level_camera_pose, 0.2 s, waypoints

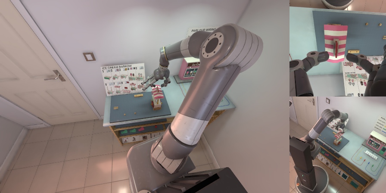R 106 613 587, -9 100 -2, -99 -10 -14, 42, tips 0 -34 159, 30 119 161, 0 32 161, -30 122 160. Base. Head -21 52. Camera 881, 0 78 62, 100 0 0
R527653397491600498401490486042t500500500i500500500m500500500r500500500 B500500500 E500500

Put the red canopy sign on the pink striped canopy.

R527645393491600498401490486050t500497500i500505497m500503501r500502498
